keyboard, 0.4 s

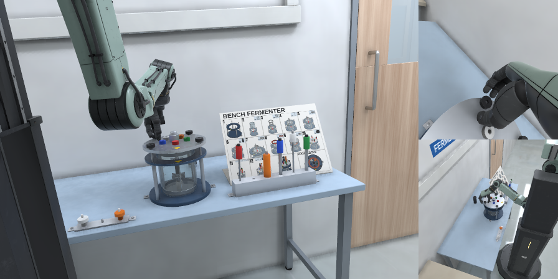R -228 219 1021, 0 100 0, -45 0 90, 44, tips 19 24 149, 31 87 150, 8 87 150, -13 49 80. Base. Camera 439, -2 24 97, 100 8 0

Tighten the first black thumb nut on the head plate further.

> x11 thumb 1 5 0 index 0 -4 0 middle 0 -6 0
